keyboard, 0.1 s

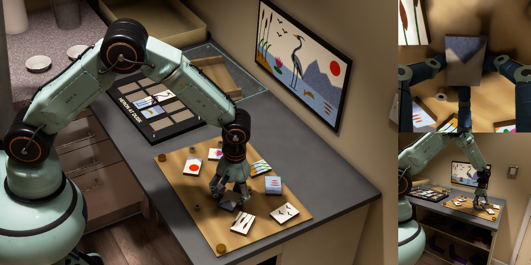R 93 1147 1091, -1 100 0, -57 -1 82, 45, tips 0 -33 147, 27 18 146, -24 13 145. Base. Camera 1171, 0 64 77, 100 0 0

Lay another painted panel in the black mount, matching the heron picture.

> a2 r13 w6 x15
